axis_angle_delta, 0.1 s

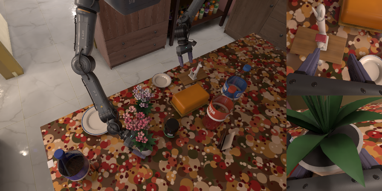R 607 -350 43, 87 41 -28, 43 -90 1, 85. L 309 195 129, 51 -5 -86, -10 -99 0, 66. Base. Camera 849 -533 942, -49 33 -81, 58 82 -1

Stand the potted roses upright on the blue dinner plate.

right position: -1.8 -0.7 2.0; rotation: 0.43 -0.81 -0.41 2.5; gripper: 7.5
left position: 0.0 0.0 0.0
base: 0.0 0.0 0.0
